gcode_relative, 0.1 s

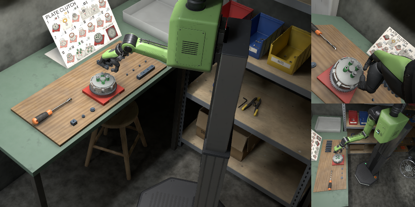R 451 -249 987, 1 0 -100, 95 -30 1, 8, tips 17 31 106, 18 63 108, 7 44 74, -10 40 66. Base. Camera -66 1304 2317, 13 -71 -69, -98 -21 4

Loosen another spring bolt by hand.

G91 G1 X0.0 Y0.2 Z0.9 A0.0 B0.0 C0.0 S7.8
